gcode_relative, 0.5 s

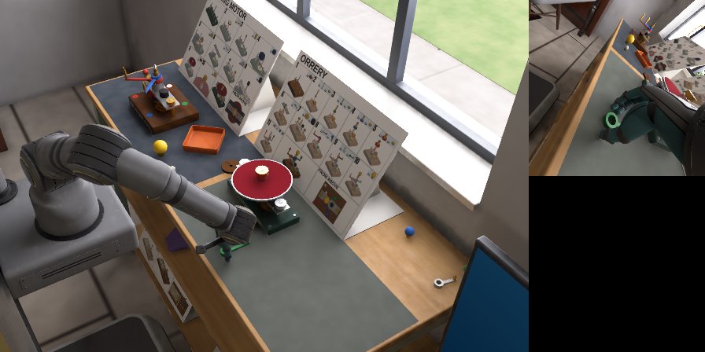R 346 -184 13, 0 1 -100, 31 95 1, 37, tips 12 14 105, 21 64 106, 6 64 105. Base. Camera -42 -1007 1043, 38 64 -66, 86 -52 0

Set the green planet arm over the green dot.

G91 G1 X0.0 Y0.0 Z0.0 A0.0 B0.0 C0.0 S6.7
M100 (thumb) 0.1 12.3 0.0
M100 (index) -0.7 -11.6 0.1
M100 (middle) 0.0 -9.2 0.1
